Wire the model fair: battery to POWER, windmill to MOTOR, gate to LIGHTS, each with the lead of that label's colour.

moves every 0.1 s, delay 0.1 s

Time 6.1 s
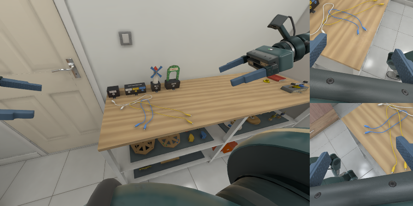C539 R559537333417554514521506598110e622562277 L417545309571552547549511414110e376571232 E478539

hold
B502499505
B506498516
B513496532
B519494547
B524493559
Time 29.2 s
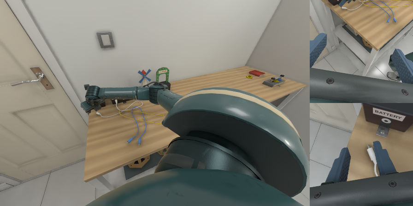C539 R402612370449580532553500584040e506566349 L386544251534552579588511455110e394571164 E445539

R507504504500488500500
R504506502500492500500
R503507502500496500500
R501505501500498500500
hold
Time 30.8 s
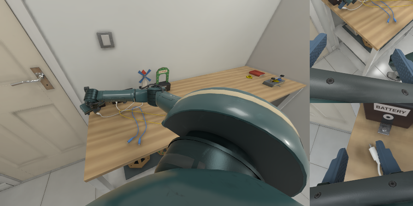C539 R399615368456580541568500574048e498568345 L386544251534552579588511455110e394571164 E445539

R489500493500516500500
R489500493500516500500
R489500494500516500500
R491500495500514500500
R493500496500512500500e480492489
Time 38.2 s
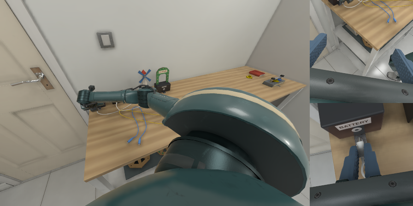C539 R403617380476580555592500540011e491566342 L386544251534552579588511455110e394571164 E445539

R497500504
R498500505
R498500505
R498500505
R498499504
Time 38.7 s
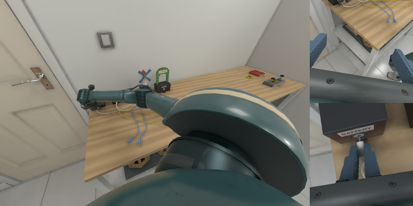C539 R402618382476580555592500540011e489566341 L386544251534552579588511455110e394571164 E445539

R498499505
R497500506
R497500508
R496500510
R496501511
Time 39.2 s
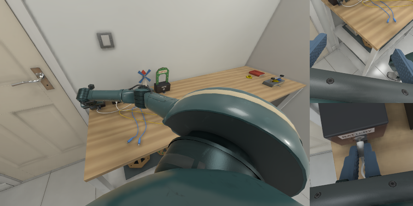C539 R401617383477581554592500539011e487565341 L386544251534552579588511455110e394571164 E445539

R496501510
R496501510
hold
hold
R499501504
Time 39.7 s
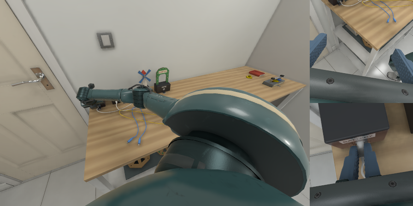C539 R401617384477581554592500539011e487565340 L386544251534552579588511455110e394571164 E445539

R500501500
R500501499
hold
hold
R500501499500500500513
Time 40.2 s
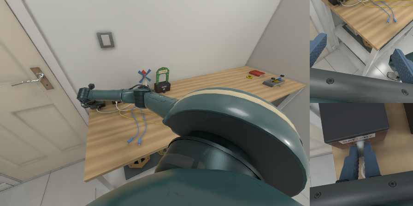C539 R401617384476580555592500540011e488565341 L386544251534552579588511455110e394571164 E445539

hold
hold
hold
hold
hold
R502495499
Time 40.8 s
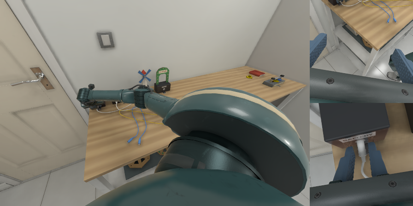C539 R401617384476580555592500540024e488566340 L386544251534552579588511455110e394571164 E445539

R503489496
R504481491
R505476486
R508473480
R511472474e512489510
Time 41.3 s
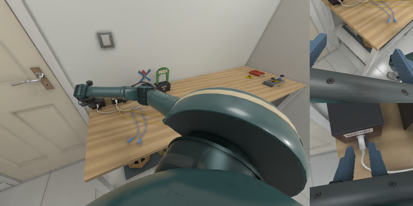C539 R404607377476580555592500540024e492563344 L386544251534552579588511455110e394571164 E445539

R512477473
R511485475
R508491480
R505493488
R503496494
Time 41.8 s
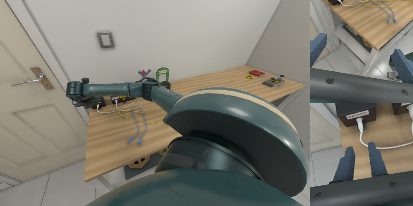C539 R409599366476580555592500540024e496560347 L386545251534552579588511455110e394571164 E445539

hold
hold
hold
B499498498
B496493491
R500500500 B493486482
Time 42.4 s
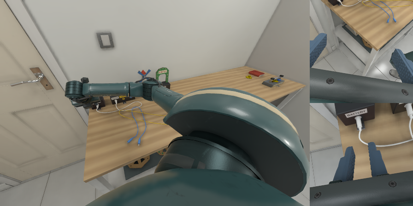C539 R409599366476580555592500540024e497560347 L386545251534552579588511455110e395571164 E445539

B490479474
B487473467
B484469462
B483468460
B484469461
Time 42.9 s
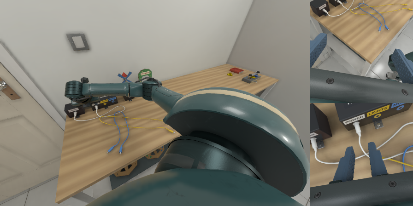C539 R409599365476580555592500540024e496560347 L386544251534552579588511455110e394571164 E445539

B485470463
B487473467
B489479473
B493486482
B497494491
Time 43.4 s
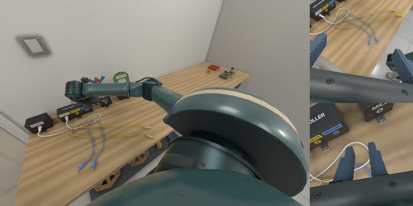C539 R409599365476580555592500540024e496560347 L386544251534552579588511455110e394571164 E445539

B499496495
B499493492
B498486485
B496479477
B495473470
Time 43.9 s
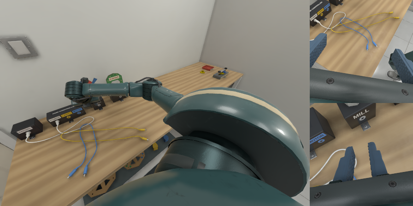C539 R409599365476580555592500540024e497560347 L386545251534552579588511455110e394571164 E445539

B494468465
B494466463
B493466463
B493467464
B494470466
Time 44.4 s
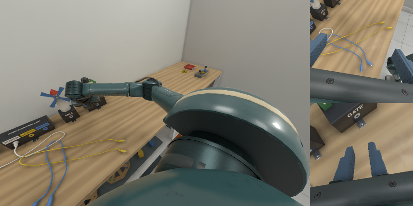C539 R409599365476580555592500540024e496560347 L386545251534552579588511455110e394571164 E445539

B495474470
B496479476
B498485483
B499491490
B500496495
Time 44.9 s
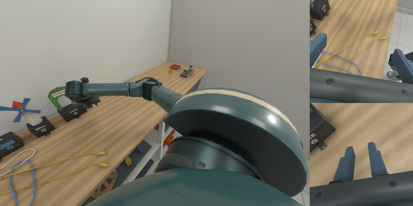C539 R409599365476580555592500540024e496560347 L386544251534552579588511455110e394571164 E445539

B500495494
B501488487
B502480479
B502474472
B502470467
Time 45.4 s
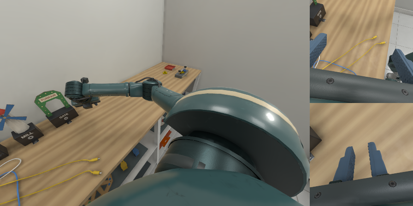C539 R409599365476580555592500540024e497560347 L386545251534552579588511455110e394571164 E445539

B502467464
B502466463
B502467464
B502469467
B502473471
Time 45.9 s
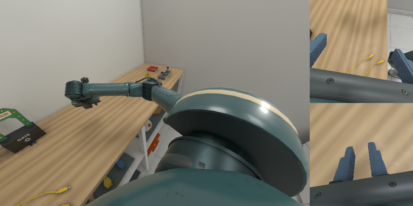C539 R409599365476580555592500540024e496560347 L386545251534552579588511455110e394571164 E445539

B501478476
B501484482
B501490489
hold
hold
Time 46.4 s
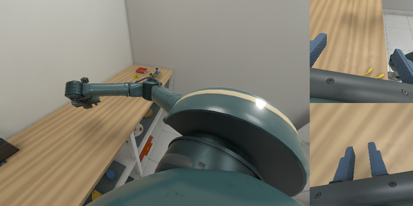C539 R409599365476580555592500540024e496560347 L386544251534552578588511455110e394571164 E445539

hold
hold
hold
E503500
E519501
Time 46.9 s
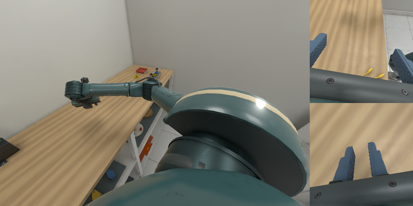C539 R409599366476580555592500539024e497560347 L386545251534552579588511454110e394571164 E445539

E544501
E574502
E604503
E629504
E648505
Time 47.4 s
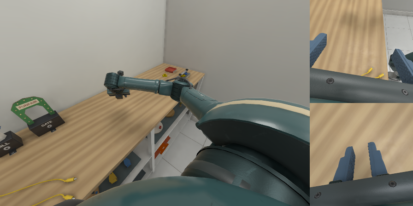C540 R471598390500580560600500500024e544560338 L404544294562552559563511423110e377571212 E468540

E660505
E664505
E660504
E648504
E628504
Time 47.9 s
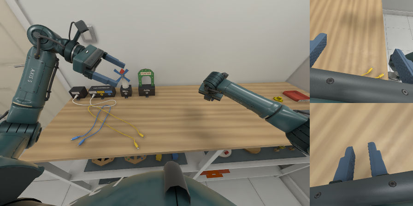C541 R612598348548580536559500420024e614560259 L495544345584552485476511404110e412570317 E522542

E603503
E572502
hold
hold
hold
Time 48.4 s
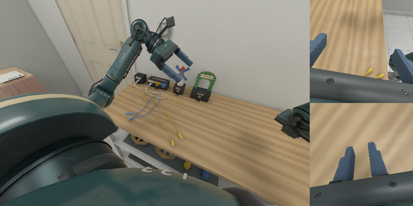C542 R643598308557580519532500405024e617559223 L531544340575552460447511416110e444570340 E540542

hold
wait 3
L497503500500501500460
L494506501500504501460
L490509502501508502460
L488512502501511502460
